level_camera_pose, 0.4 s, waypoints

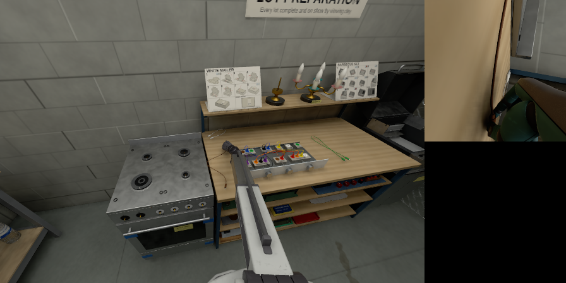R 143 816 967, 41 56 72, -85 -4 52, 0, tips 13 41 121, 16 63 122, 6 37 84, -8 30 74, -17 31 65. Base. Camera 825, 0 61 79, 100 0 0
R536704492541556572415496552000t500500500i500500500m500500500r500500500l500500500 B500500500

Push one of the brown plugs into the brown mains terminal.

R536701492541556572415496552000t501506498i500497499m500498494r500498494l501499494
